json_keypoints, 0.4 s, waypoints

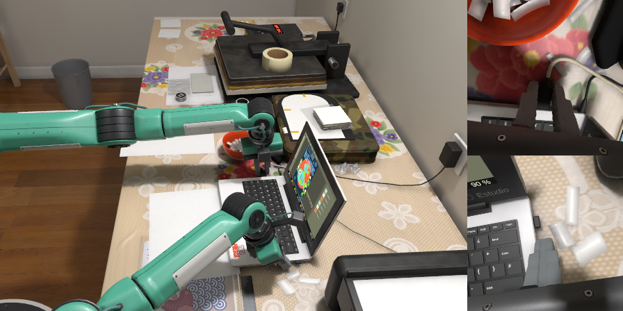R 868 15 781, 50 1 -86, 4 -100 1, 0. L 858 343 781, 10 8 -99, 99 6 11, 17. Camera 682 -566 1590, 8 77 -63, 100 -7 3
{"right": {"points": [808.0, 13.2, 884.6, 868.0, 24.7, 780.8, 868.9, 4.7, 781.1]}, "left": {"points": [845.3, 334.0, 900.0, 876.1, 344.4, 783.0, 839.7, 342.1, 779.0]}}

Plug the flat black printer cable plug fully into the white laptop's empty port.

{"right": {"points": [807.3, 10.2, 884.7, 867.4, 23.1, 781.1, 868.3, 3.1, 781.1]}, "left": {"points": [844.6, 339.8, 900.5, 868.4, 347.4, 782.7, 848.6, 346.2, 780.3]}}
